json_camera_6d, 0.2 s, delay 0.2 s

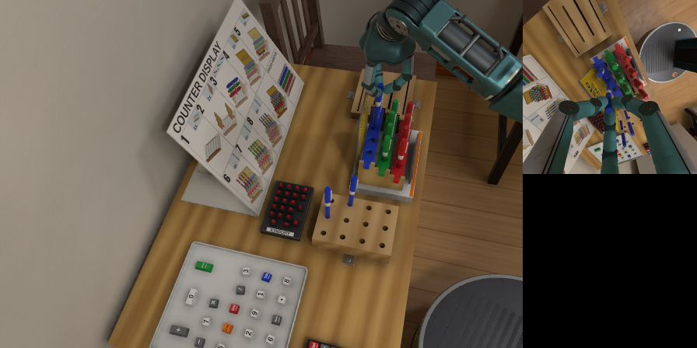R 238 -174 951, 11 56 82, 23 79 -57, 7, tips 0 -12 152, 10 6 151, -10 6 152. Base. Camera 936, -11 -56 -82
{"arm": {"position": [0.238, -0.174, 0.951], "rotation": [0.966, -0.254, 0.046, 0.234, 0.785, -0.574], "gripper": 0.007, "thumb": [0.000, -0.012, 0.152], "index": [0.010, 0.006, 0.151], "middle": [-0.010, 0.006, 0.152]}, "base": [0.000, 0.000, 0.000]}

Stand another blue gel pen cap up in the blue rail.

{"arm": {"position": [0.243, -0.156, 0.978], "rotation": [0.967, -0.245, 0.075, 0.244, 0.790, -0.563], "gripper": 0.000, "thumb": [-0.001, -0.004, 0.148], "index": [0.002, 0.002, 0.148], "middle": [0.000, -0.003, 0.145]}, "base": [0.000, 0.000, 0.000]}
